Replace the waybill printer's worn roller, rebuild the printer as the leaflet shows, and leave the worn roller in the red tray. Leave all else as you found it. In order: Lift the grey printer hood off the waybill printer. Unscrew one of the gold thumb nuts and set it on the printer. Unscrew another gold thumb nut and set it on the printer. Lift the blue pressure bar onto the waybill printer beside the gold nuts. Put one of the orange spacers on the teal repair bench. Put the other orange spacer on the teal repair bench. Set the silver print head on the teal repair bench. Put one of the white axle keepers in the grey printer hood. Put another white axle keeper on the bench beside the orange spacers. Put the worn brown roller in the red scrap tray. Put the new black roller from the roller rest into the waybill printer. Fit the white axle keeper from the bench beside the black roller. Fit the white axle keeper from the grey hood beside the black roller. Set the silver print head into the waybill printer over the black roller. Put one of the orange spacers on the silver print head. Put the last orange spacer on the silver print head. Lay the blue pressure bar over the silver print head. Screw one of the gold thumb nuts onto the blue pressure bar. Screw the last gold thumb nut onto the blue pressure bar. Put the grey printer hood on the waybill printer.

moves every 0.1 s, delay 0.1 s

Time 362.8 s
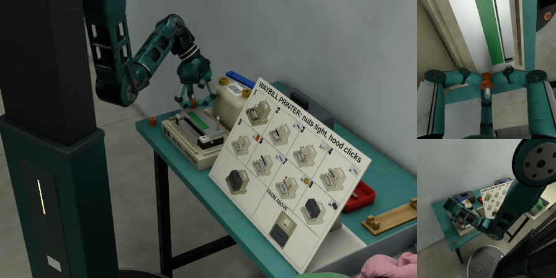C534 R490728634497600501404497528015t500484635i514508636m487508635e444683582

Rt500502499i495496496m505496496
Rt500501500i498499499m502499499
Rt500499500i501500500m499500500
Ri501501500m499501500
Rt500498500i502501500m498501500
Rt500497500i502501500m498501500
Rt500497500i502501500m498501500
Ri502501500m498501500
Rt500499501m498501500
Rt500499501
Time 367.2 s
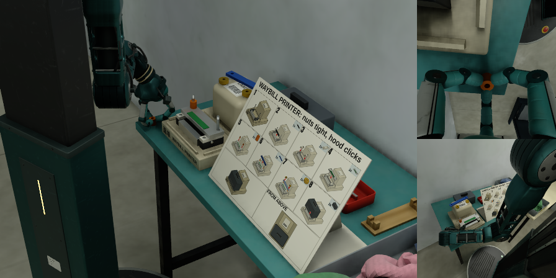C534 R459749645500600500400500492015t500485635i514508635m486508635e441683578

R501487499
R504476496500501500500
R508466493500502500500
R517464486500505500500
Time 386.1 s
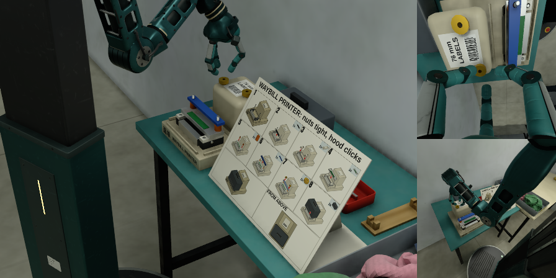C534 R510698636500600501401500513034t500472652i521512651m479512652e453664591

R503505505500496500500
R503506505500496500500
R503505505500496500500
R503505504500497499500
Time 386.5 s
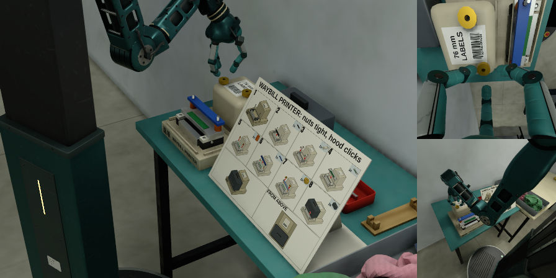C534 R511699638500600500400500507038t500472652i524514652m477513653e454663592

R502505504500497499500
R501504503
R500504501
R500503500
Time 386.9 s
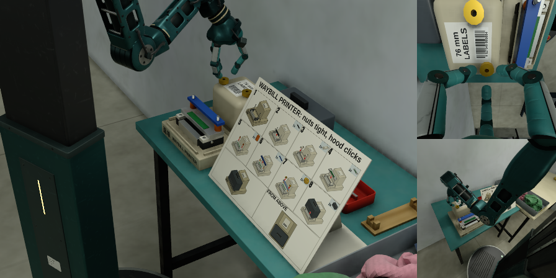C534 R512702640500600500400500502038t500472652i524514652m477513653e454663592

R500503499
R500504500
R500504500
R500503500
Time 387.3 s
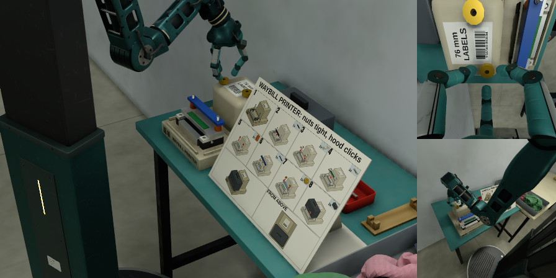C534 R512704640501600500400501502038t500472652i524514652m477513653e454663592

hold
hold
hold
R499505500
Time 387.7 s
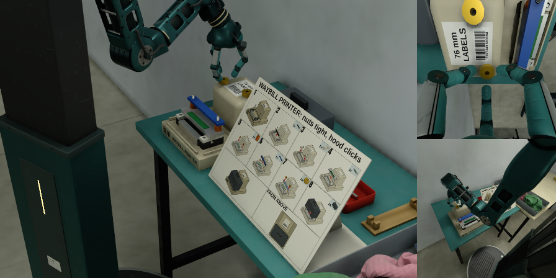C534 R512704640500600500400500502038t500472652i524514652m477513653e454664592

R499509500t500502500i498499500m503498500
R499510500t500508500i493496500m507496500
R499510499t500511500i490494500m510494500
R500506500t500502500i497498499m503498499
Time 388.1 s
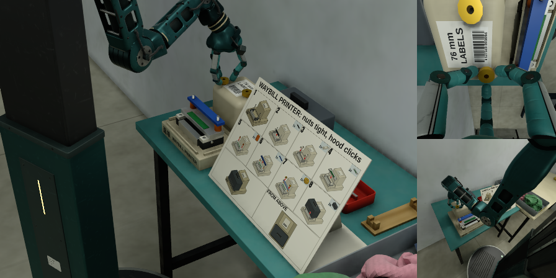C534 R512708640500600500400500502029t500477652i520512653m481511653e453664591

Rt500504498i494496497m507496497
R500501500t500508495i489494493m512493493
Rt500510495i487493493m513492493
Ri488493494
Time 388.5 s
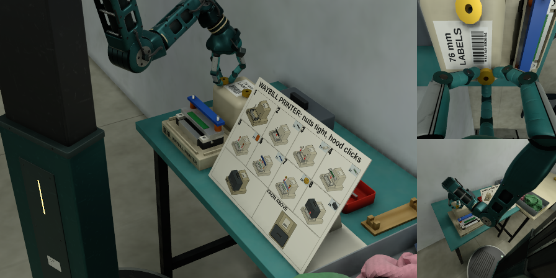C534 R512709640500600500400500502024t500479652i518510651m483510652e453664591

hold
Ri489493495
hold
hold
R500494500
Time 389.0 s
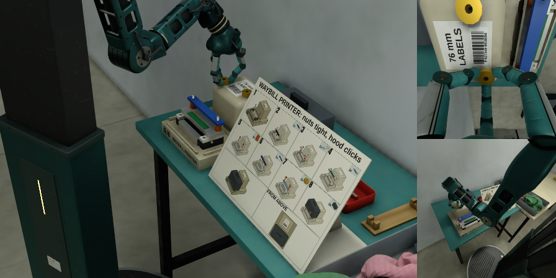C534 R512709640500600500400500502023t500479651i517510651m483510652e453664591

R499489500500499500500
R493485498500493500500
R485485496500485500500
R478493493500478500500
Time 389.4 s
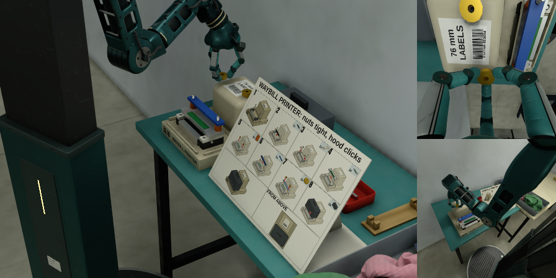C534 R511705640500600500400501497023t500479651i517510651m483510652e452664590

R473502492500474500500
R470507492500472500500
R471510492500472501500
R474513493500474501500
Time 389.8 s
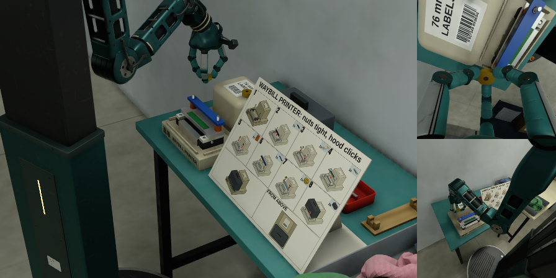C534 R499705637501600500408501461023t500479651i517510651m483510652e444666580

R479515494500478500500i490493495m511492494
R487515496500487500500i490493495m511492494
R494513498500495501500i490493495m511492494
R498507500i490492495m511492494
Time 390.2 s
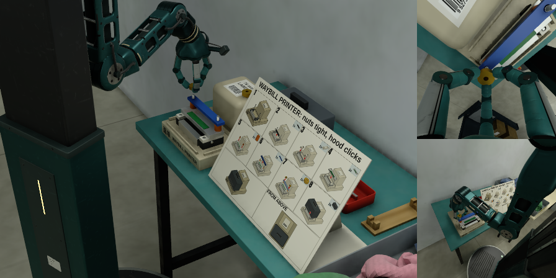C534 R490711634500600500425500434023t500479651i517510651m483510652e437666571

R500502500501500500500i490492495m511492494
Ri490492495m511492494
R500500499500500500500i490492495m511492494
Ri490492495m511492494
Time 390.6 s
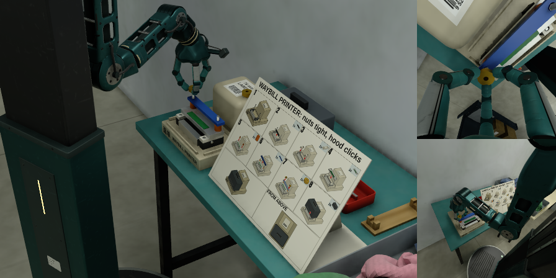C534 R490713634500600500426500433023t500479651i517510652m483510652e437665571

Ri490492495m511492494
R500502500i490492495m511492494
R499505500i490492495m511492494
R499508500i490492495m511491494
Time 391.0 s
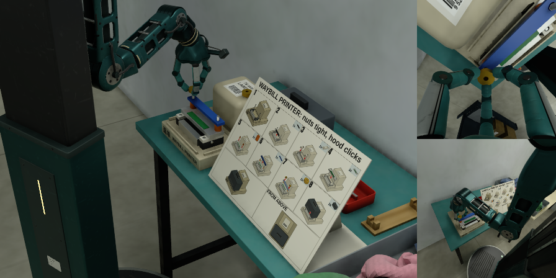C534 R490713634500600500426500433023t500479651i517510652m483510652e437665571

R500509500i490492495m511491494
R500508500i490492495m511491494
R500504500i490492495m510491494
Ri490492495m510491494
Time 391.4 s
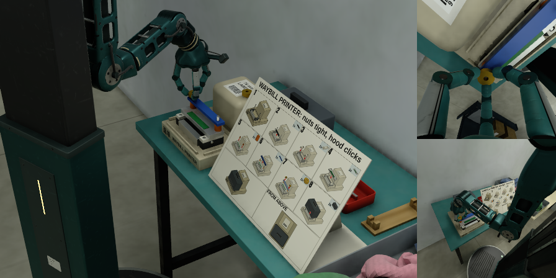C534 R489717634500600500426500433023t500479651i517510652m483510652e436665570

Ri490492495m510491494
Ri491492495m510491494
Ri491491495m510491494
Ri491491495m510491494
Ri491491495m510491494
R500501499i491491495m510491494
Ri491491495m510491494
Ri491491495m510491494
Ri491491495m510491494
Ri491491495m510491494
R500501500500511500500i491491495m510491494
R500500500500530500500t500510496i491491495m510491494
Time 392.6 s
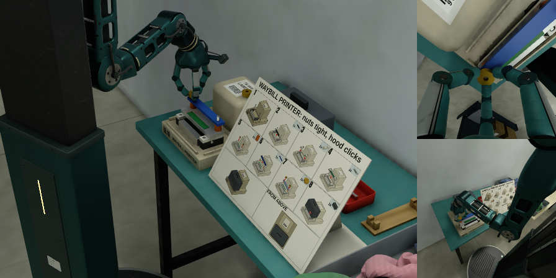C534 R489717634500600500424500435023t500479651i517510652m483510652e436665570

R500500500500544500500i491491495m510491494
R500500500500550500500i492491495m510491494
R500500500500553500500i492491495m510490494
R501500500500553500500i492491495m510490494
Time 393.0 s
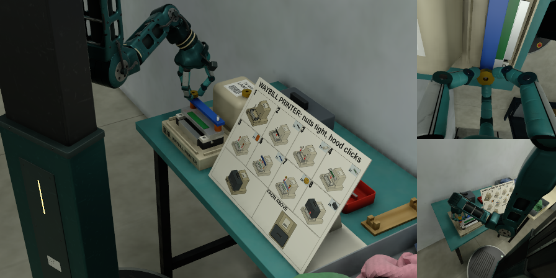C534 R489717634500600500400500495023t500479651i517510651m483510652e440666574

R501500500500553500500t500506498i495495498m506494497
R500500500499553501500t500501500i499499500m501499500
R500500499499536501500t500499500i501500500m499500500
R500501499499495501500t500498500i501501500m499501500
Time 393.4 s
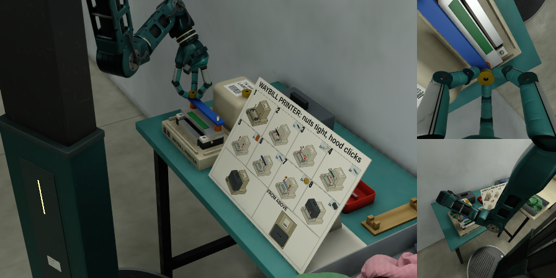C534 R490717634501600501421500561024t500479652i518510652m483510652e446665586

R500501500500461500500t500498499i501501499m499501499
R500500499500449500500t500498500
R500499499500447500500
R500499500501447500500
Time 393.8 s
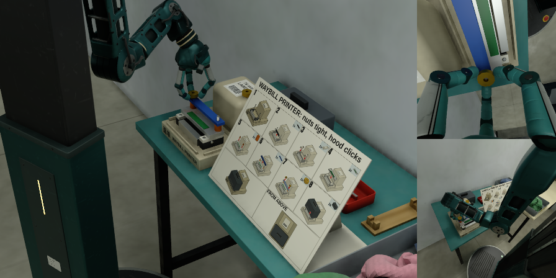C534 R490717634500600500404500528029t500476651i519511651m481511652e443666581

R500500501501447500500t500502501i498499502m499500501
R500500501501449500500t500503501m499501501
R501499501501461499500t500501501i497498501
R500499500501496499500t500502499i498499499m503498499
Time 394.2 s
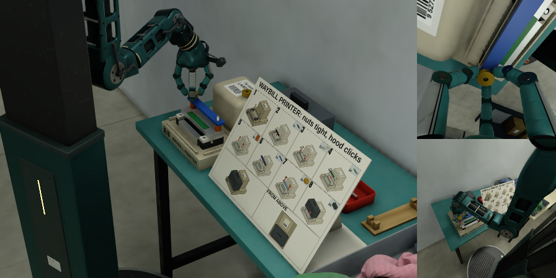C534 R490717634499600499416499445029t500477653i518510653m479512653e438666572

R499499500501531500500t500506497i493496495m509495496
R500500501501548500500t500510495i489494493m513493494
R501500501500552500500t500511495i489494494m512493494
R500499500500553500500
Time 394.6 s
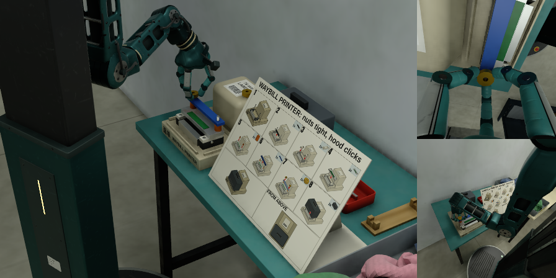C534 R489717634500600500401500487024t500478652i516509651m482510651e439666574

R500499500500553499500t500508497i492495496m509495496
R500499500500553500500t500503499i497498499m503498499
R501499500500548500500t500499500i501500500m499500500
R501499500499513500500t500499500m499501500
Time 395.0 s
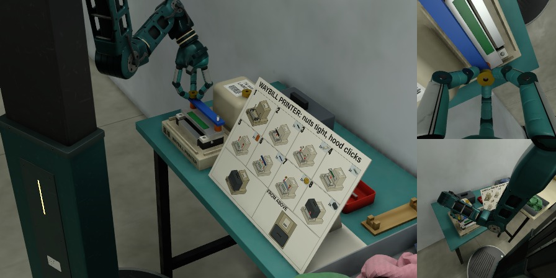C534 R489717634500600501416500555025t500478652i516510651m482510651e445665585

R500499500499471501500t500498500i501501500m499501500
R499500499499451501500i500500499
R500500499500447500500
R500500500501446500500
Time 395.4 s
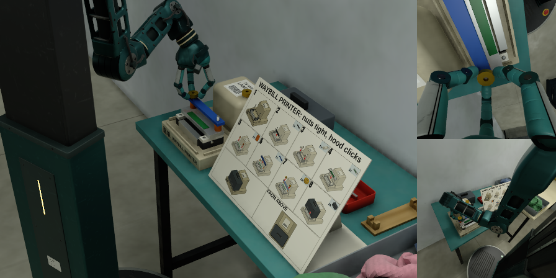C534 R490717634499600499407500536029t500476652i519511652m481511652e444666582

R500500500501446500500t500502500i500500501m500500501
R500500500501449499500t500504500i498499501m503498501
R500500500501452499500t500504500
R500499500501481499500t500504500
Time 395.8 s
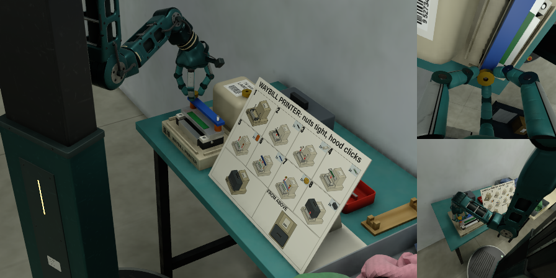C534 R490717634500600499409499458028t500477652i519511652m481511653e438666572

R500499500501520500500t500503499i496498498m504498498
R500500500501543500500t500507497i491495496m509495495
R500500501500551500500t500508496i490494495m510494494
R500500501500552500500t500509496i490494495m511494494
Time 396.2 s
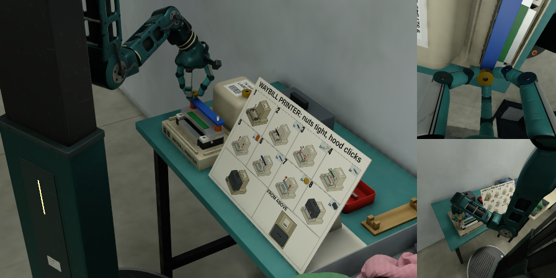C534 R489717634500600500405500470025t500478653i517510652m483510653e439666573

R501500500500553500500t500510496i489494495m512493494
R501499500500553500500t500505498i495497497m506497497
R501499500499553500500t500499500i500500501m500500501
R501499500499529500500i501501500m499501500
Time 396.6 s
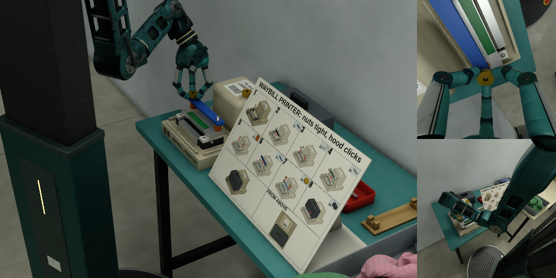C534 R489717634500600501412500548024t500479652i517510652m483510652e444665583

R501499499499487501500t500498500i501501500m499501500
R500500499500457501500t500498500i501501499m498501499
R500500499500448500500t500497500i501501499
R500500499500447500500t500498500m498501500
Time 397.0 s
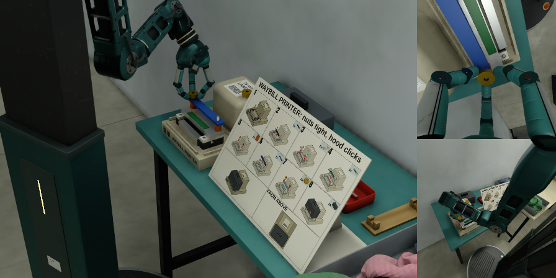C534 R490717634500600500410500543028t500476652i519511652m481511652e444665583

R499500500500447500500
R500500501501448500500t500505500i497498501
R500500500501449500500i497499501
R501500500501459499500t500505500i497498501
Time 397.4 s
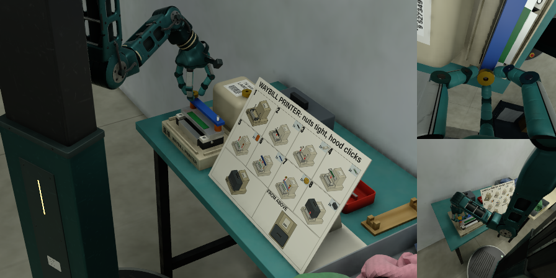C534 R490717634500600499410499457029t500477653i519511652m479512652e439666573

R500500500502478499500t500502499i498499499m503499499
Rt500505497i493496496m508495497
Rt500506497i491495495m510494496
hold
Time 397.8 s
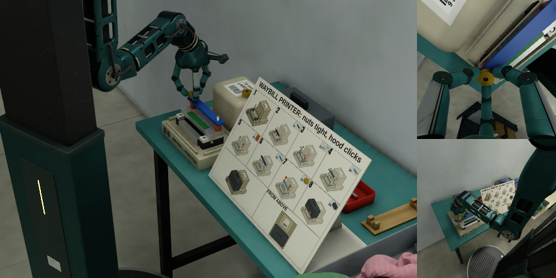C534 R490717634501600500426501433025t500479652i517510652m482511652e436665570

R500499501m507496497
R500499501500501500500
R500500500500516501500
R500500500500536501500
R500500501499547500500
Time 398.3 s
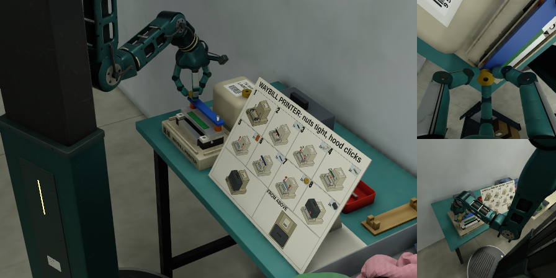C534 R490717634500600500420500440024t500479652i517510652m482510652e437665570

R500500501499551500500
R500500500500553500500t500508497i491494496m509495496
R500500500500553500500t500509496i490494495m510494495
R500500501499553500500t500504499i495497498m505497498
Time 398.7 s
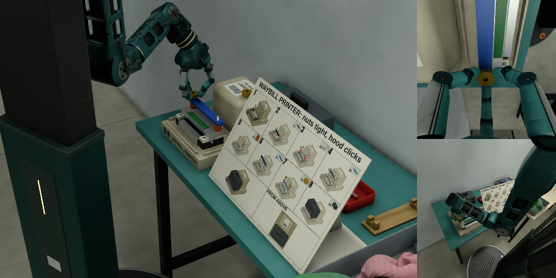C534 R490717634500600501401500511024t500479652i516510652m482510652e442666578

R500500500499553500500t500499500i501500500m499500500
R501499500499526500500
R501500500499482501500t500498500i502501500m499501500
R500500499500455501500t500498500m499501500
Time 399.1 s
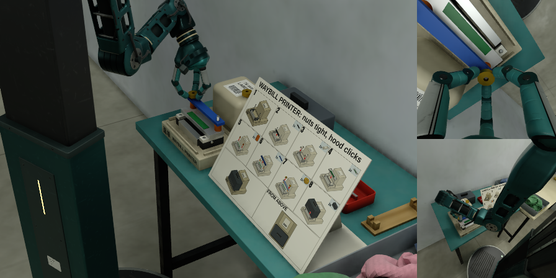C534 R490717634501600500427501568027t500478652i518511652m481511652e447665588

R499500498500448500500
R499500499500447500500
R500500500500447500500
R500500500501448500500t500504500i497498500m503498500
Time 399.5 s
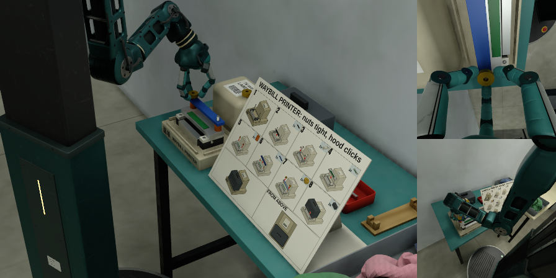C534 R489717634500600499400500502030t500476652i519511652m480512652e441666577

R500500500501450500500
R500500500501470500500t500504500
R500500500501509500500t500502499
R499500500501538500500t500505498i494496497m506496497
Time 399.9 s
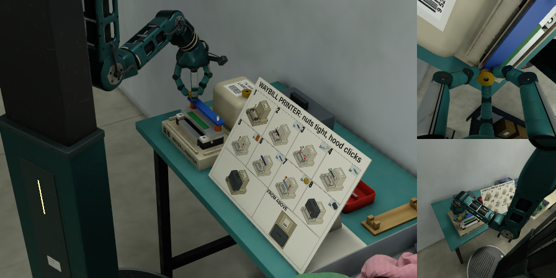C534 R490717634500600499418500442027t500478653i518510652m481511652e437665571

R499500500500549500500t500509496i490494495m510494495
R500500500500552500500t500510496i488493494m511494495
R500500500500553500500t500511495i488493494m512493494
R500500500500553500500t500507497i492495496m508495496
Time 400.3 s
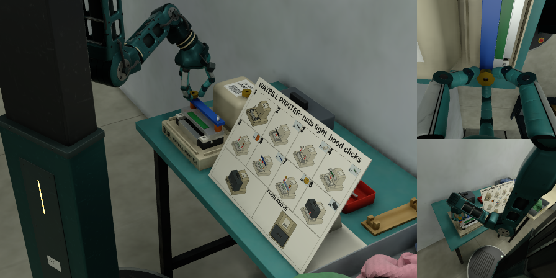C534 R490717634500600500400500503024t500478652i517510652m482510652e441666576

R500499501499553500500t500501499i498499499m502499499
R500499500499540500500t500499500i501501500m499500500
R500500500500499500500t500498500i502501500m499501500
R500500500500463501500t500498500i502501500m498501500
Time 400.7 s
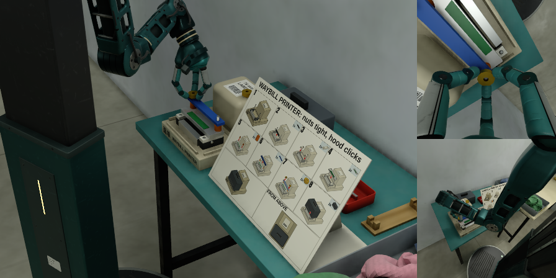C534 R490717634501600500428501569026t500478652i518510652m481511652e447665588

R500499499499449501500t500497500m498501500
R500499499500447500500t500498500
R500500500501446500500t500499500i502501500
R500501500501447499500t500504500i497498500m503499500
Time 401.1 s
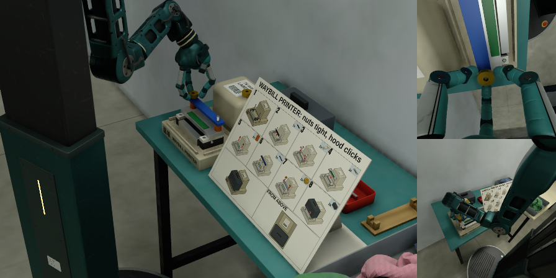C534 R490717634499600499402499520031t500475652i519511652m480512652e442666578

R500500500501449499500t500505500
R500499500501458499500m503498500
R501499500501492500500t500501500i499500500m500500501
R500500500501529500500t500504498i494497497m505497498
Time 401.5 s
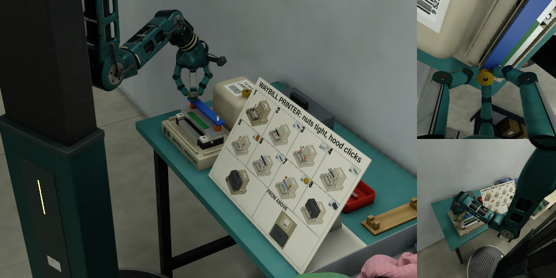C534 R490717634500600499419500441027t500478653i518510653m481511652e437665571

R500501501500547500500t500508496i489494494m510494495
R500500501500552500500t500511495i488493493m513493493
R500499501500553500500i488493494
R501499501500553500500t500509497i490494496m510494495
